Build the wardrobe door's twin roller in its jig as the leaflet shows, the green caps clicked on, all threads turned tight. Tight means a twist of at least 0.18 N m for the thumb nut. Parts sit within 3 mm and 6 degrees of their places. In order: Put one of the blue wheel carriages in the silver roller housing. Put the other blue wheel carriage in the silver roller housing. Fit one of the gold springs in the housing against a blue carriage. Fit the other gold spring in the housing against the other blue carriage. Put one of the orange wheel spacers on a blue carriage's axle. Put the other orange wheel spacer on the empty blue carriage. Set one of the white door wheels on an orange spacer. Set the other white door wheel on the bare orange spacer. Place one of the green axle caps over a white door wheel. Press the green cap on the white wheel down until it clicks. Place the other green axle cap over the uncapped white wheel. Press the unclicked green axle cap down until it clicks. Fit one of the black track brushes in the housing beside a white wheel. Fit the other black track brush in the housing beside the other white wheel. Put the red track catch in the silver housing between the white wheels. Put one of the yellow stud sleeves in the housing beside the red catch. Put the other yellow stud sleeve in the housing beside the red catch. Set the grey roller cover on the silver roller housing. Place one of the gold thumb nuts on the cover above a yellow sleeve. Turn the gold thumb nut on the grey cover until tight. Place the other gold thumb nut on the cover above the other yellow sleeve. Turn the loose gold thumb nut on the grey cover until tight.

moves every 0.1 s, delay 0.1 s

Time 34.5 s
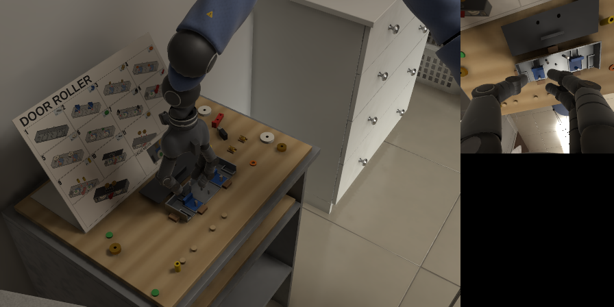C544 R475729471500600500581500559044t500466679i515532680m485532680e544576528

Rt500451498i500550498m500552497
Rt500467495i500534495m500538494
Rt500480495i500518495
Rt500490496
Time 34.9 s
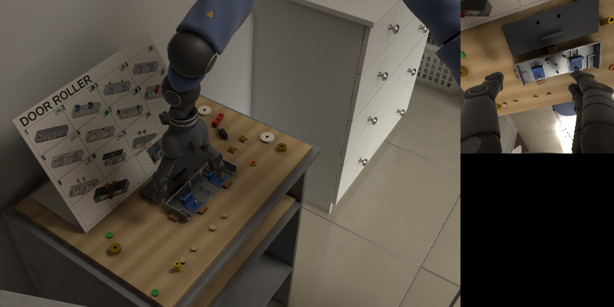C544 R475729471500600500581500559149t500414679i515585680m485586679e544576528

hold
Rt500503499i500497499m500496500
R502496501t500512500i500489500m500488500
R503494502500502500500t500513500i500489500m500488500
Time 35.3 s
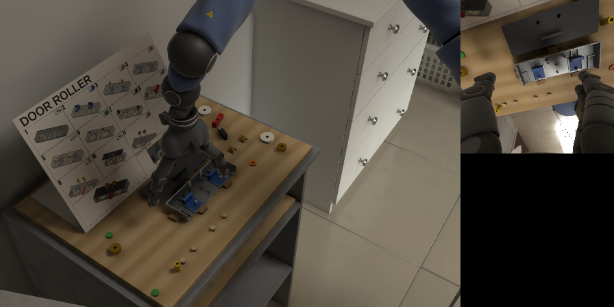C544 R475729471500600500581500559152t500410677i515587678m485587678e544576528

R505491505500504501500t500511500i500489500m500489500
R507490509500505501500t500508500i500490500m500489500
R508491512500506500500t500506500i500490500m500489500
R509493513500508499500t500505500i500490500m500489500
